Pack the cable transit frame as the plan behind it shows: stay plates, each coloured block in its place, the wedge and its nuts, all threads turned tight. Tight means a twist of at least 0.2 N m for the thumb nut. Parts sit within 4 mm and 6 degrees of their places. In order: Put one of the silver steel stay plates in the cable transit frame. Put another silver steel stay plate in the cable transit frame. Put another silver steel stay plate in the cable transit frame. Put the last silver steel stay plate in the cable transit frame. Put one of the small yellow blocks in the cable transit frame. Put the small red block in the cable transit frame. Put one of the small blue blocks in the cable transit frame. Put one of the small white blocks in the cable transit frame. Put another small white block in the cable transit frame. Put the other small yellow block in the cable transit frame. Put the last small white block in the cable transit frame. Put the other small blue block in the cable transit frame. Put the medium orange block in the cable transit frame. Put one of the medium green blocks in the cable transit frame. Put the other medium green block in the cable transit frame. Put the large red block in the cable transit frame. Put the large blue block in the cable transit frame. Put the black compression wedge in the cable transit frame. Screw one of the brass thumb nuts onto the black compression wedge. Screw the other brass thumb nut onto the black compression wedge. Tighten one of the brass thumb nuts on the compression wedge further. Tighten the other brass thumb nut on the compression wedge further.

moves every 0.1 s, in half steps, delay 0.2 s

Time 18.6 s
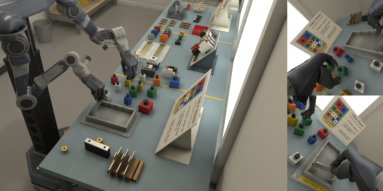C539 R453711502502600491594495465000t514537625i523550626m506553624r490543556l478542551e367705492 L489706548500600500436500577032t515477624i524430625m506429625r490460566l479461560e439688629

hold
Rt504513496i500500499
hold
hold
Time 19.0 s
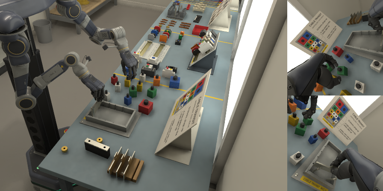C539 R453711502502600491594495465000t514537625i523550626m506553624r490543556l478542551e367705492 L489706548500600500436500577032t515477624i524430625m506429625r490460566l479461560e439688629

R499496497
hold
R498498499
hold
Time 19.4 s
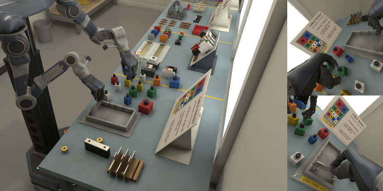C539 R453711502502600491594495465000t515537625i523551626m506553624r490543556l478542551e367705492 L489706548500600500436500577032t515477624i524430625m506429625r490460566l479461560e439688629

hold
R498498499500504500500
R498498499502506501500
R497498501502506501500
